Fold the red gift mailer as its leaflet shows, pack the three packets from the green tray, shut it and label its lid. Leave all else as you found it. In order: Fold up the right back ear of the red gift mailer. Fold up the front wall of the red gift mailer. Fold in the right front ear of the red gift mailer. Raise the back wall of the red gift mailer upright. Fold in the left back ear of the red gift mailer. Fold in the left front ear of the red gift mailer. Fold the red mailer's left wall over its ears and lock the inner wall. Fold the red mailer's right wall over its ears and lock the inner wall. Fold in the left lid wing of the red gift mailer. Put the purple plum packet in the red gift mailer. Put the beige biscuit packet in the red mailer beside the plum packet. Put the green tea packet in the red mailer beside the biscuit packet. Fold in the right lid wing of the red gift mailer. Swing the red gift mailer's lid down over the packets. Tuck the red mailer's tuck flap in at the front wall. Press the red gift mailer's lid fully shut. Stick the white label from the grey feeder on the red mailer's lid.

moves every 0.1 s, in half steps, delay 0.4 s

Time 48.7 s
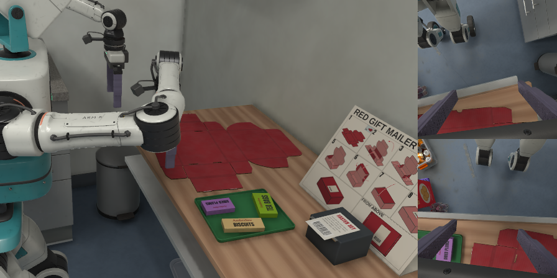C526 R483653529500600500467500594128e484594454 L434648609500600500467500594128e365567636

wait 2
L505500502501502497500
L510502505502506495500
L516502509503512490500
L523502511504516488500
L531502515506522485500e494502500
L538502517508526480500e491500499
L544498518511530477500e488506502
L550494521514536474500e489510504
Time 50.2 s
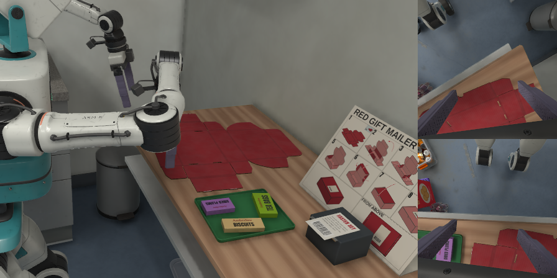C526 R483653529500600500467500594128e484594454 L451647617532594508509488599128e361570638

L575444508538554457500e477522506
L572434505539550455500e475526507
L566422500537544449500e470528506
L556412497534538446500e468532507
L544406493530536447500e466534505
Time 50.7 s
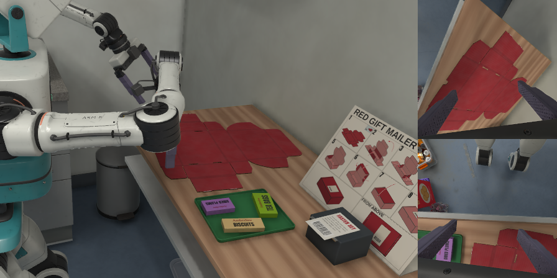C526 R483653529500600500467500594128e484595454 L469637620565576510542454578128e356574639

L531402487530536447500e468540505
L519400474532536446500e470546506
L505408458535540448500e475550507
L489422443538544451500
L477438428539546455500
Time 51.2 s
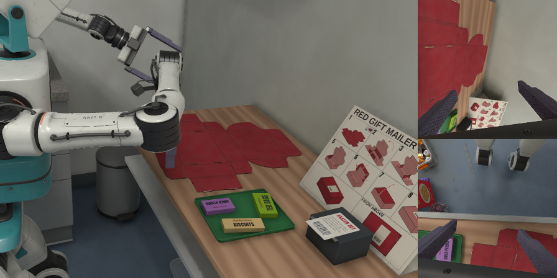C526 R483653529500600500467500594128e484594454 L483614619594534497532415542128e348582640

L469456416543546460500e494548506
L462476416544544463500e500544506
L460488421541542467500e507544508
L461494431540538469500e511536509
L465500440539532472500e515528507
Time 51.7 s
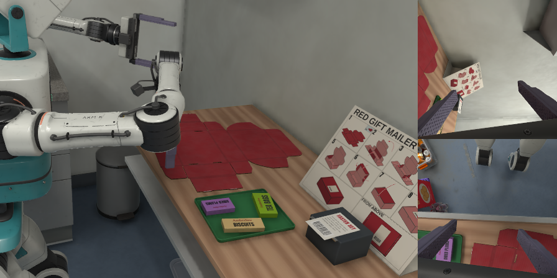C526 R483653529500600500467500594128e484595454 L480594602593499463498400500128e343595642

L466506444538530474500e517526507
L466516444540532475500e522526509
Re498496501 L465524449541532477500e525518506
Re498498501 L467532452542532479500e527512505
Re498500501 L467538454542532479500e530508507
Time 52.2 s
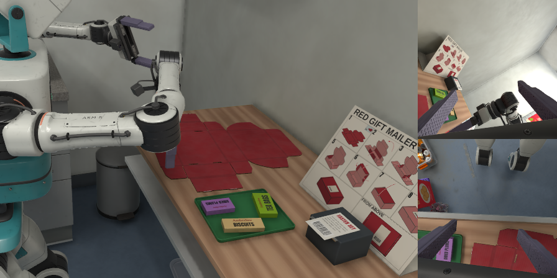C526 R483653529500600500467500594128e484595454 L469593583574495433466411469128e346604643

L470546462542530481500e532506508
Re499502498 L471550470545530482500e532498506
L471554478546530486500e532494508
L475556488545528489500e532492506
Re500502500 L478558497543526489500e528488503
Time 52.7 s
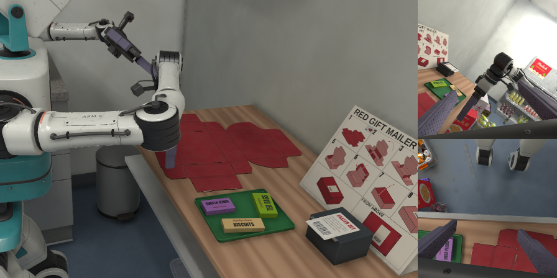C526 R483653529500600500467500594128e484594454 L460603570551512415438437453128e354607645

L480556505544524491500e528484503
Re499498498 L483552512544522491500e526480502
L484550520542522494500e523478500
L486546528539520497500e521476499
L488542534537518498500e521478499
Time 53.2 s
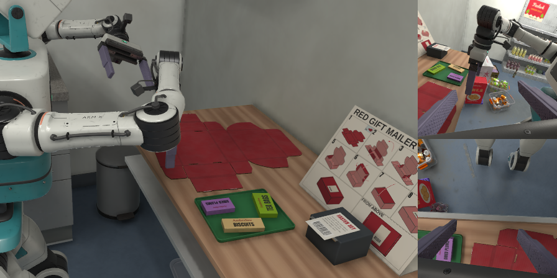C526 R483653529500600500467500594128e484594454 L454618568532544416419466452128e362605646

L492536537537514498500e516478499
L492530539535512498500e512476498
L493526541532512500500e512478498
L495520540528510501500e512482498
L494516538526508502500e510484499
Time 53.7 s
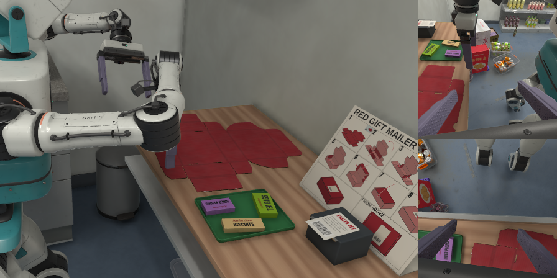C526 R483653529500600500467500594128e484594454 L450630576521571433410487458128e367599646

L495512534523508500500e506482498
L496510531519506500500e503482497
L497506527515504501500
L498504520513502502500
L498502513509502501500
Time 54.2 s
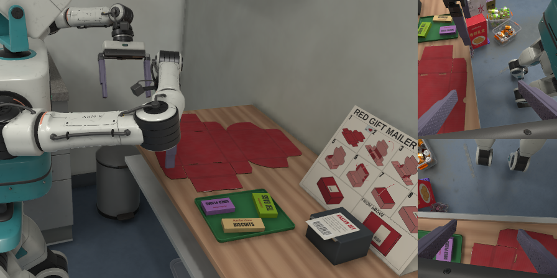C526 R483653529500600500467500594128e484594454 L449635586516586451406497465128e370593645

L498502507
L501500504502500499500
hold
hold
hold
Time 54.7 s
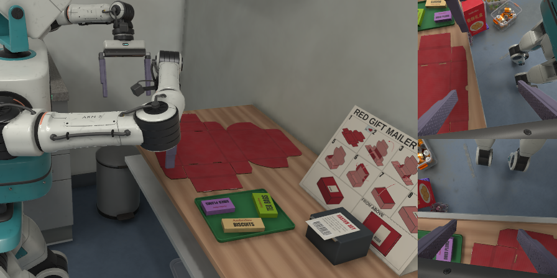C526 R483653529500600500467500594128e484594454 L448636591514591460406500467128e370592645

B500500502
B500500509
B500500520
L498500501 B500500531
R499500503 B500500541
L498500501 B500500550
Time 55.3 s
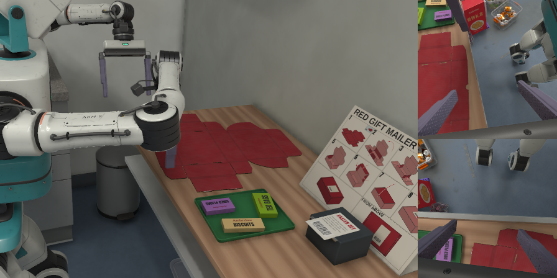C526 R483653530500600500467500594128e484594455 L448636592514591460406500467128e369592645

L498500501 B500500559
B500500566
L498500501 B500500571
B500500575
B500500577
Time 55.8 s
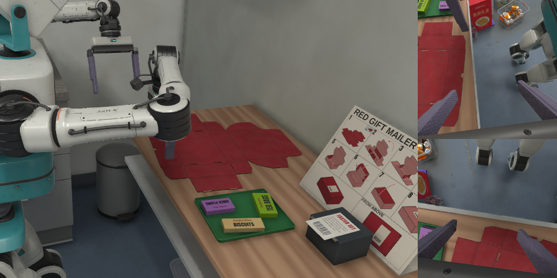C526 R479653545500600500453500588128e491594474 L434636601520591463412500453128e346592642

R499500503 B500500578
B500500578
R500500500 B500500576
B500500571
B500500566
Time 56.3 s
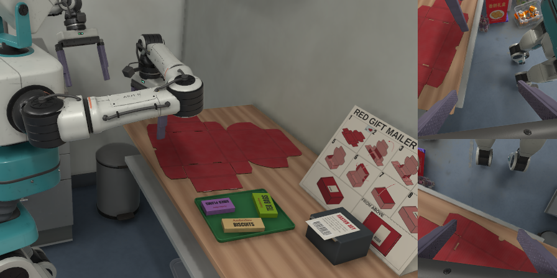C526 R462653575500600500428500570128e496594509 L403636615530591471430500428128e309592628

B500500559
B500500551
B500500542
R502500499 B500500532
L503500501 B500500521
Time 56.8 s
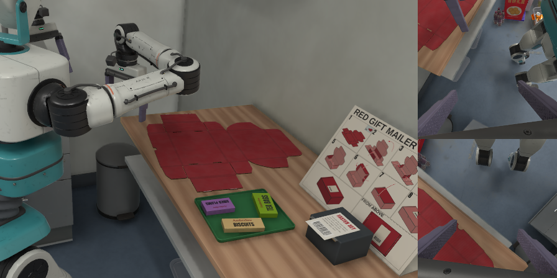C526 R443653594500600500414500551128e491594540 L376636618537591479450500414128e280592607

R502500499 B500500510
R502500499 B504500502
L502500499 B514500499
B528500500
B540500501
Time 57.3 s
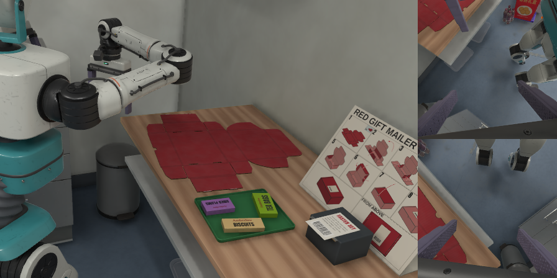C526 R432653602500600500408500539128e487594552 L362636618539591484461500408128e270592596

B550500501
B557500501
B562500501
B563500501
R500500500 B562500501
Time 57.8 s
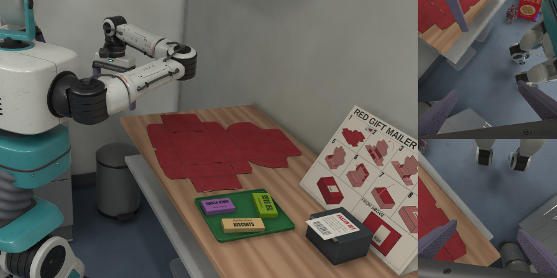C526 R437653614500600500408500539128e494594567 L367636630539591484461500408128e277592611

B557500501
B550500501
B541500500
B530500500
B517500500
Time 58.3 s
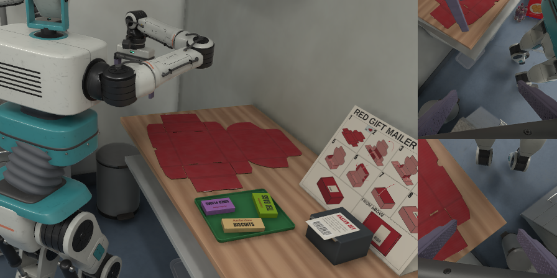C526 R451653648500600500408500539128e507594598 L381636664539591484461500408128e289592642

B505500499
B499500492
B499500482
B500500471
R503502501 B501500462
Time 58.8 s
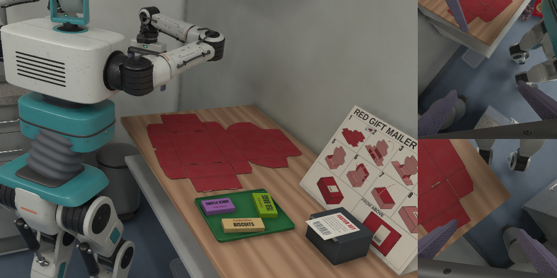C526 R457653662500600500408500539128e512594611 L387637677539591483461500408128e295592655

L502500499 B501500452
R501500497 B500500444
B500500437
R502500499 L502500499 B500500431
B500500426
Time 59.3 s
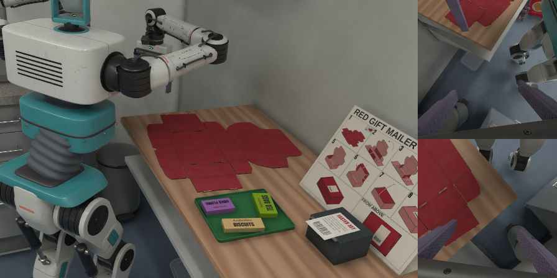C526 R465653655500600500412500548128e517594597 L398636677537591480452500412128e306592666

B500500423
B500500421
B500500421
B500500422
B500500425
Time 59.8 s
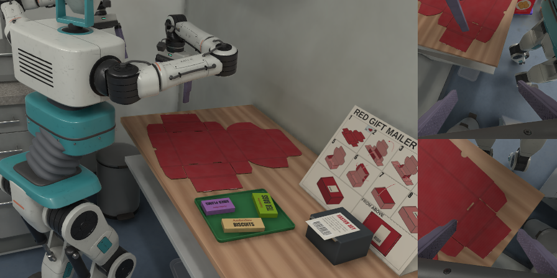C526 R488653632500600500429500571128e521594565 L430636673530591470429500429128e336592688

B500500429
B500500435
B500500441
B500500449
B500500458
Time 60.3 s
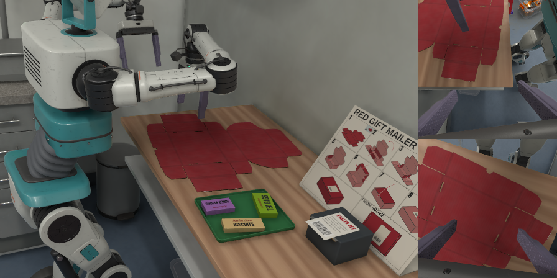C526 R502653607500600500450500587128e516594530 L457636662521591463413500450128e374592701

B500500468
L499500503 B500500478
R499500503 B500500488
hold
L498500501
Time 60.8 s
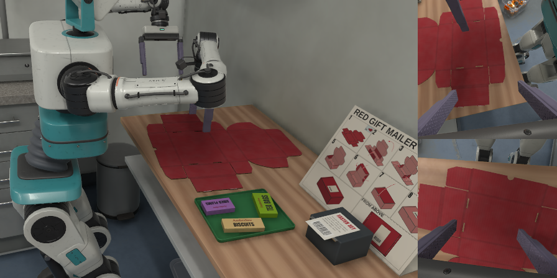C526 R509653585500600500469500595128e507594510 L475636648513591460405500469128e399592704

hold
hold
hold
R500504500 L500506500
R500518500e500518500 L500518500e500518500
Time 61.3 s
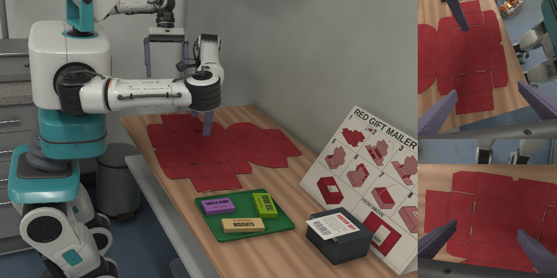C526 R509653583500600500471500596128e506594508 L476636647512591460404500471128e401592704

R500536500e500536500 L500534500e500536500
R500544500e500544500 L500544500e500544500
R500540500e500542500 L500540500e500542500
R500530500e500534500 L500532500e500534500
R500516500 Le500518500
hold
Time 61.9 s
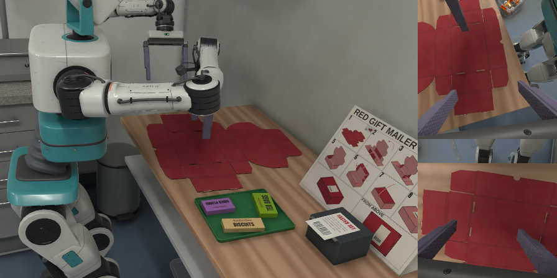C526 R509658583500600500471500596128e506600508 L476642647512591460404500471128e401598704

hold
hold
hold
R523502486500500500479 L526516472495496498484
R543504472500500500460 L552528444492490494469
